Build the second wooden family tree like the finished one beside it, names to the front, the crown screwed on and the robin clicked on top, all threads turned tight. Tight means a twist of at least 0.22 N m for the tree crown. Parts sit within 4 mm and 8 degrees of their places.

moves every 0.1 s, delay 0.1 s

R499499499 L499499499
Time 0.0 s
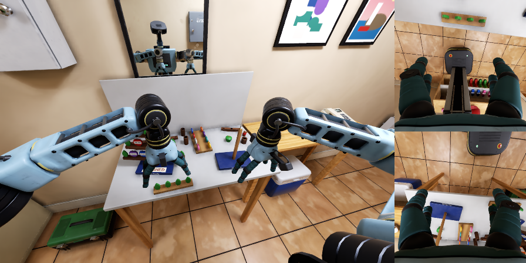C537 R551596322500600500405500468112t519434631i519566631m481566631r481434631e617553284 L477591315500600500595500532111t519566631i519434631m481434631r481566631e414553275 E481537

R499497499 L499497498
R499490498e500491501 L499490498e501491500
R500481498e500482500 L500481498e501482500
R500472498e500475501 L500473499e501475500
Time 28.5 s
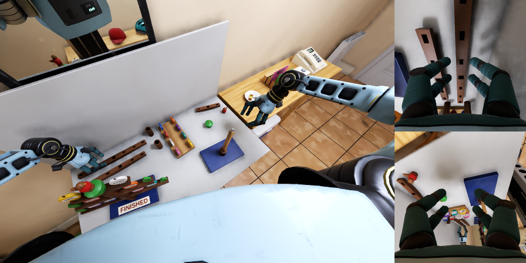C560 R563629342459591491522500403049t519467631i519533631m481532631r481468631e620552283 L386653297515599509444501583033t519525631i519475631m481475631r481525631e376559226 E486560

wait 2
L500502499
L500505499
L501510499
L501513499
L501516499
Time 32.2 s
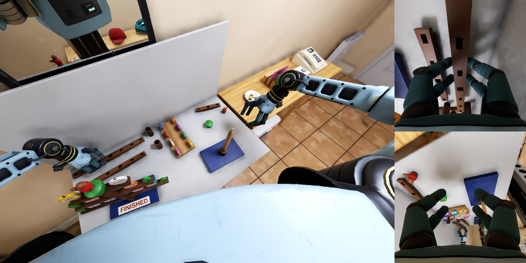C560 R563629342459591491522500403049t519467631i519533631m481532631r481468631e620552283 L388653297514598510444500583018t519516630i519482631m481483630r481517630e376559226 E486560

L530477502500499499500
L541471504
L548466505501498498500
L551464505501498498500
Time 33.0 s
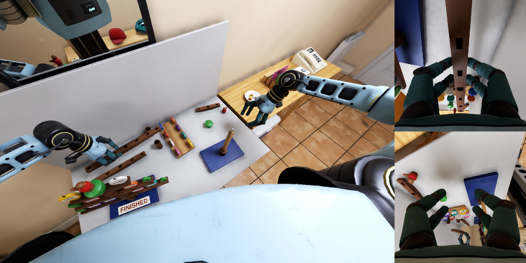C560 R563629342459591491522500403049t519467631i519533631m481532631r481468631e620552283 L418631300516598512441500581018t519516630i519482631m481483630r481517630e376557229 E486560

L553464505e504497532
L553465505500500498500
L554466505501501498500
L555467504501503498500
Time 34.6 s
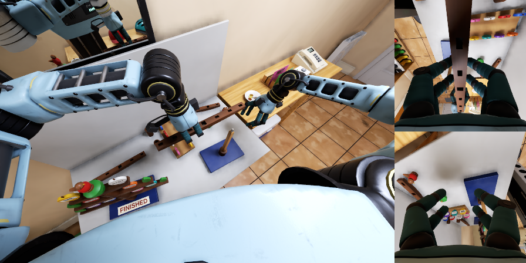C560 R563629342459591491522500403049t519467631i519533631m481532631r481468631e619552283 L499592304517598509452500588018t519516630i519482631m481483630r481517630e415547286 E486560

L550496499500502499500
L539501499
L527504499500501499500
L514506500
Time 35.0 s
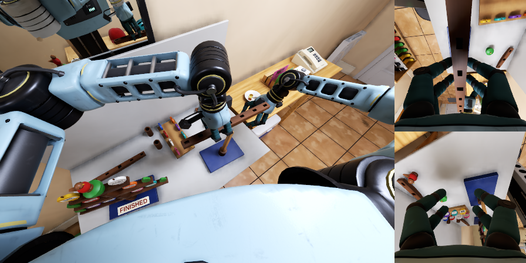C560 R563629342459591491522500403049t519467631i519533631m481532631r481468631e619552283 L519591304516598507455501589018t519516630i519482631m481483630r481517630e435545292 E486560

L505506500
L500504499
L499502499
hold
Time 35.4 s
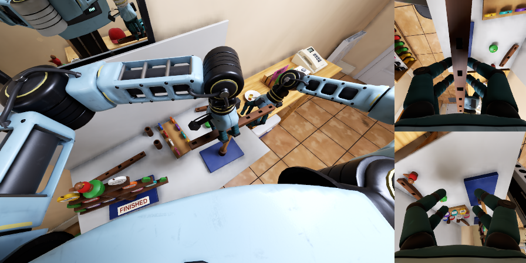C560 R563629342459591491522500403049t519467631i519533631m481532631r481468631e619552283 L522593304517598507455501589018t519516630i519482631m481483630r481517630e437546292 E486560

hold
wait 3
L498499498
hold
hold
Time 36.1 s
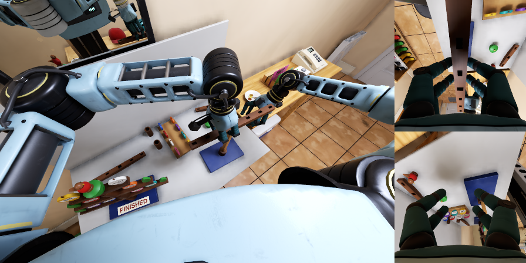C560 R563629342459591491522500403049t519467631i519533631m481532631r481468631e619552283 L522593304517598507455501589018t519516630i519482631m481483630r481517630e436546292 E486560

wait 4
L499501499
L499504499
L499508500
L499512499
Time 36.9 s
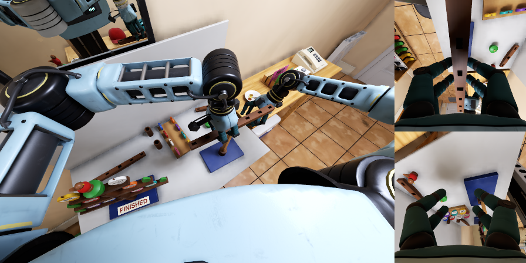C560 R563629342459591491522500403049t519467631i519533631m481532631r481468631e619552283 L522594304517598507455501589018t519516630i519482631m481483630r481517630e436547292 E486560

L499516499
L499519499t500486494i500527486m500525487
L499523499
L499527499
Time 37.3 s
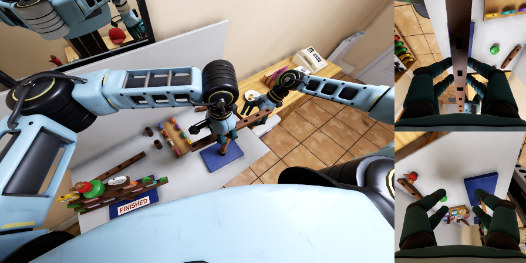C560 R563629342459591491522500403049t519467631i519533631m481532631r481468631e619552283 L522600305517598507455501589018t519517630i519483630m481483630r481517630e436550292 E486560

L499533499501500500500t500484494i500528486m500526487r500473487
L499539499t500483493i500529485m500528486r500472486
L499543498t500482492i500529484m500528485r500472485
L499544499
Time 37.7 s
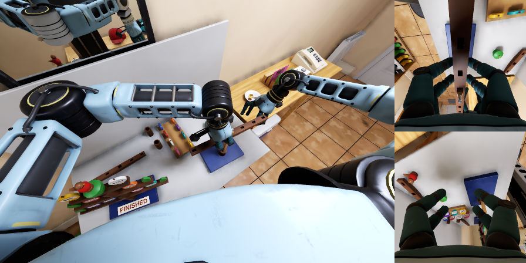C560 R563629342459591491522501402049t519467631i519533631m481532631r481468631e619552283 L522612305517598508455501589017t518517630i519483630m481483630r481517630e436555292 E486560

L498553499t500481491r500471484
L499549500i500522488m500529485
Rm500502500 L499546498t500485493i500520490m500528486r500472486
Rm500501500 L499544498
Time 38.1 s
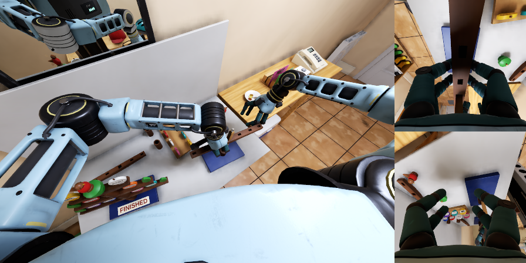C560 R563629342459591491522500403048t519467631i519532631m481532631r481468631e619552283 L522630305518598508455501589007t519512628i519489628m481483630r481516630e437564290 E486560

L499539498t500488495m500527486r500473486
L499533499
L500522499t500490496i500517491m500522489r500478489
L500512499t500509505i500488505m500488506r500513506
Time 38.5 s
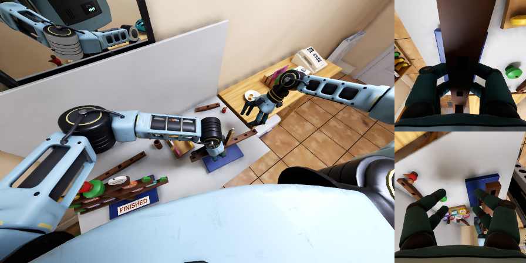C560 R563629342459591491522501403049t519467631i519532631m481533631r481468631e619552283 L522643305517598508455501589000t519507626i519496626m481494625r481505625e439569289 E486560

L499505498m500486507r500516507
Lr500513506
Lm500494502r500506502
Lm500500499
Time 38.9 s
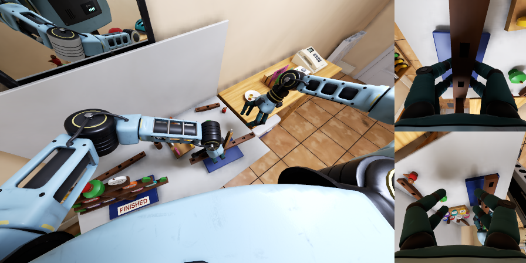C560 R563629342459591491522501403049t519467631i519532631m481533631r481468631e619552283 L522646305517598508455501589013t519515631i519485630m481482632r481518632e439571289 E486560

Lt500510500i500490501m500493499r500508499
Lm500492499r500509499
Li500492500r500506499
Lm500498500r500501500
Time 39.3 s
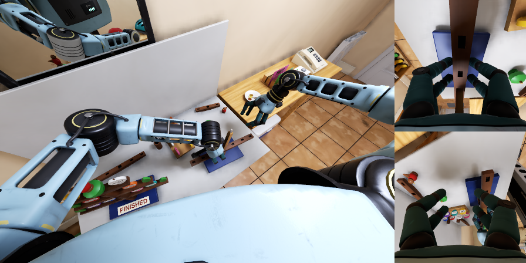C560 R563629342459591491522500403049t519467631i519532631m481533631r481468631e619552283 L522646305517598508455501589030t519524631i519477631m481475631r481526631e439571289 E486560

Lr500499500
hold
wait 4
L499496499
L498492498t500506500i500494500m500494500r500506500
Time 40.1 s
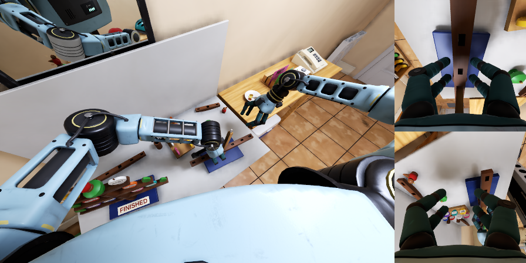C560 R563629342459591491522500403049t519467631i519532631m481533631r481468631e619552283 L522646305517598508455501589034t519525631i519475631m481475631r481525631e439571289 E486560

L494485498501499499500t500507500i500493500m500493500r500507500
L487480498501497497500r500506500
L476477500502495495500
L466477501503493494500
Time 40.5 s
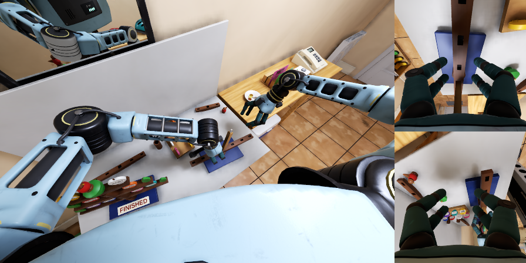C560 R563629342459591491522500403049t519467631i519532631m481533631r481468631e619552283 L517639305520598510452501588047t519532631i519469631m481468631r481532631e432568289 E486560

L456481504503492493500
L448486506503492493500
L443493508503493493500
L441499509503494494500e445493471
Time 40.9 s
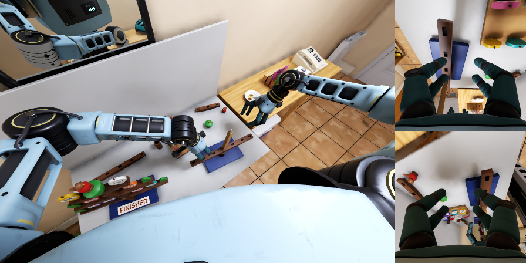C560 R563629342459591491522500403049t519467631i519532631m481533631r481468631e619552283 L500634307527595516444502583048t519532631i519468631m481468631r481532631e412565283 E486560

L440503510502496496500e449491468
L440505510502497497500
L440507509502498497500
L440509508503498498500
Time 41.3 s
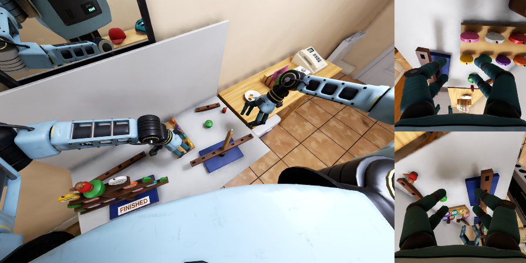C560 R563629342459591491522500403049t519467631i519532631m481533631r481468631e619552283 L479635311532593520440503580048t519532631i519468631m481468631r481532631e394562270 E486560

L440510509503498498500
L441511510503498498500e475495465
L446513510503497498500e481496470
L454514510504497498500e486499475
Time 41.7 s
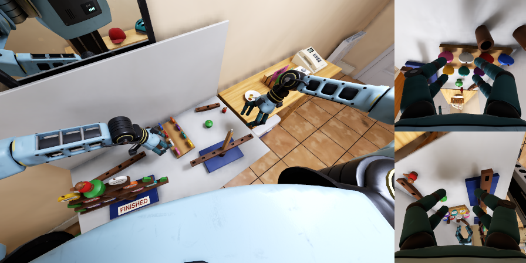C560 R563629342459591491522500403049t519467631i519532631m481533631r481468631e620552283 L458639315534591525439502579048t519532631i519468631m481468631r481532631e384561257 E486560

L464515508503497498500e491501482
L474514506503498499500e495502489
L485511503
L493508500
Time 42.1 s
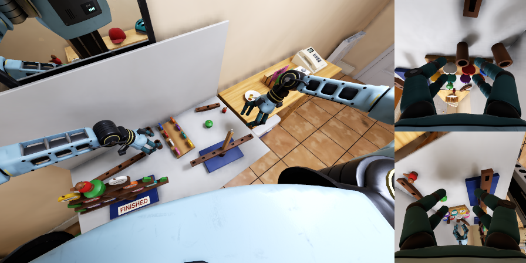C560 R563629342459591491522500403049t519467631i519532631m481533631r481468631e620552283 L448645318535589529437500577048t519532631i519468631m481468631r481532631e382561252 E486560

L498504499
L499502499
hold
hold
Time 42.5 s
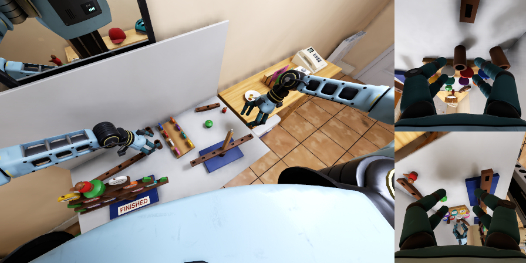C560 R563629342459591491522501403049t519467631i519532631m481533631r481468631e620552283 L447646318535589529436500577048t519532631i519468631m481468631r481532631e382562251 E486560

hold
hold
hold
L501499499
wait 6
L500502499
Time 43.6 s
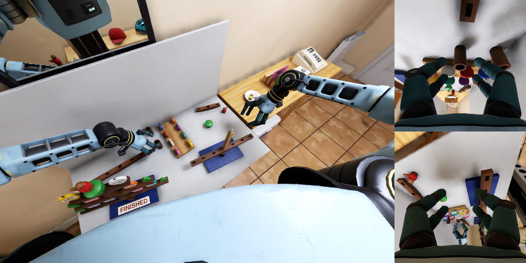C560 R563629342459591491522500403049t519467631i519532631m481533631r481468631e620552283 L447646318535589529436500577048t519532631i519468631m481468631r481532631e382562252 E486560

L500506499
L500511499
L500516499
L500518499
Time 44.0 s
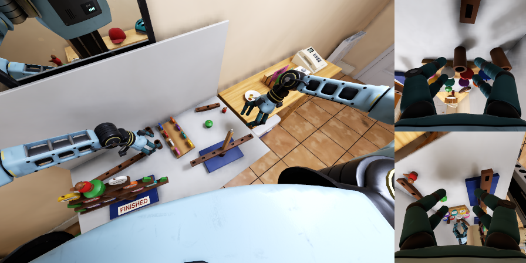C560 R563629342459591491522501403049t519467631i519532631m481533631r481468631e620552283 L447648318535589529436500577048t519532631i519468631m481468631r481532631e383563253 E486560

L500518499
L500515499
L500510499
L499506499
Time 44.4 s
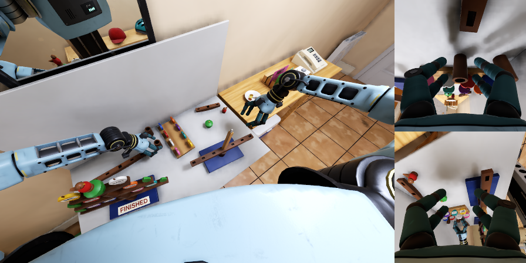C560 R563629342459591491522500403049t519467631i519532631m481533631r481468631e620552283 L448655318535589529437500577048t519532631i519468631m481468631r481532631e384566254 E486560

hold
hold
L500499499t500494500i500506500m500506500r500494500
Lt500497500i500504500m500504500r500496500
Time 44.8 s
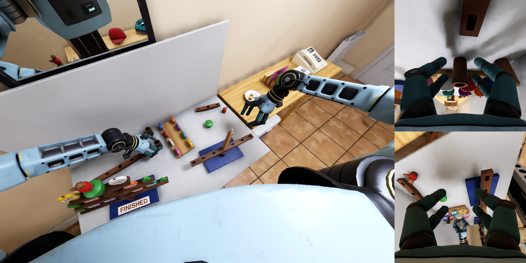C560 R563629342459591491522500403049t519467631i519532631m481533631r481468631e620552283 L447656318535589529436500577047t519532631i519468631m481468631r481532631e384567254 E486560

Lt500489497i500517496m500518496r500482496
Lt500495500i500505500m500505500r500495500
Lt500496501i500504501m500504501r500496501
Lt500499501i500498501m500499501r500500501
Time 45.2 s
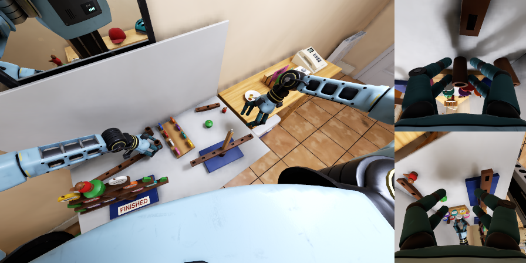C560 R563629342459591491522500403049t519467631i519532631m481533631r481468631e620552283 L447656318535589529436500577028t519523630i519479629m481478630r481522630e384567254 E486560

Lt500491497i500515496m500516495r500484495
Lt500482493i500528488m500529487r500471487
L500499499i500526488m500529487r500471487
L500496499t500507503i500489504m500500501r500500501
